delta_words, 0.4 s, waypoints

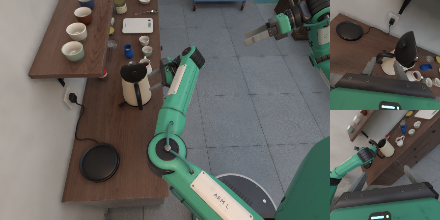R 310 439 560, -79 61 6, 37 40 84, 110. L -44 626 503, -75 67 2, -14 -18 97, 53. Camera 885, 2 86 50, 100 -2 0

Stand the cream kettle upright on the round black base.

R left 1 up 1 tipaway 0 L right 8 down 56 away 17 ccw 13
